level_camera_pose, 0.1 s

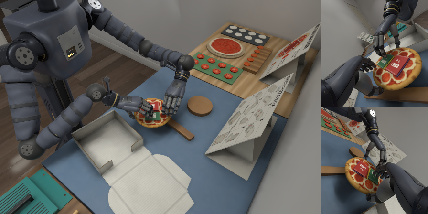R -61 713 641, 36 93 2, 93 -36 5, 63, tips 14 8 124, 21 85 125, 4 85 126, -13 86 122, -28 88 109. L 55 710 673, -13 94 -33, 37 35 86, 63, tips 15 -8 124, 21 -85 126, 4 -86 125, -12 -86 122, -28 -88 109. Base. Camera 821, 2 72 69, 100 -3 0
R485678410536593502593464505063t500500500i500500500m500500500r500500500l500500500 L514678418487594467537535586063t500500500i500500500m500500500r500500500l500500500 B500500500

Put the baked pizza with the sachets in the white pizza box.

R486678411538593503592462505048t508523498 L512677418486593467536536586048t512482499 B496500487
